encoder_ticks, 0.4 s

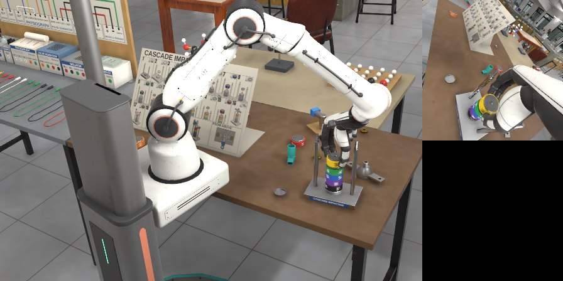R joints 50 34 97 13 82 -155, 466 -308 156, 0 0 -100, 47 88 0, 49, tips 21 31 176, 34 102 178, 9 101 178, -15 60 80, -31 60 72. Torso joints 572. Base. Camera -750 -1041 1083, 58 63 -52, 70 -71 -7
2619,2431,3152,2194,2985,284,49,21,31,176,34,102,178,9,101,178,-15,60,80,-31,60,72,572,0,0,2048

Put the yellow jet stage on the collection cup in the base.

2619,2440,3153,2200,2974,281,34,22,45,174,33,96,177,9,95,176,-15,60,80,-31,60,72,572,0,0,2048
